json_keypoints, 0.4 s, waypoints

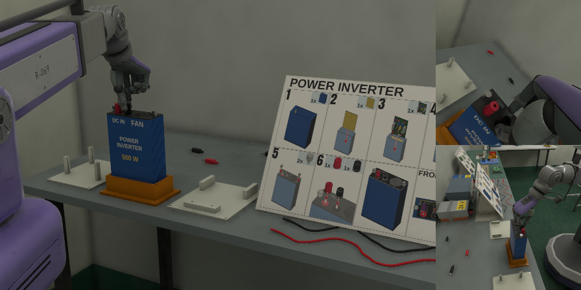R 753 5 219, 0 0 -100, 100 -10 0, 0, tips 17 36 123, 16 62 122, 7 34 81, -8 30 74, -18 32 64. Base. Camera -546 -453 535, 94 18 -29, 18 -98 -2
{"arm": {"points": [753.0, 5.0, 338.6, 743.0, 6.1, 218.6, 762.9, 4.1, 218.5], "thumb": [17.1, 36.5, 122.5], "index": [16.1, 61.7, 122.0], "middle": [6.5, 34.3, 81.2], "ring": [-7.8, 30.4, 73.7], "little": [-17.6, 31.9, 64.2]}, "base": [0.0, 0.0, 0.000]}

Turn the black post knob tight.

{"arm": {"points": [753.6, 5.0, 339.9, 742.0, 6.3, 219.9, 765.2, 4.0, 219.9], "thumb": [13.0, 31.6, 122.2], "index": [17.7, 66.7, 122.2], "middle": [6.5, 34.2, 81.2], "ring": [-7.8, 29.5, 73.0], "little": [-17.5, 32.0, 63.6]}, "base": [0.0, -0.3, 0.000]}
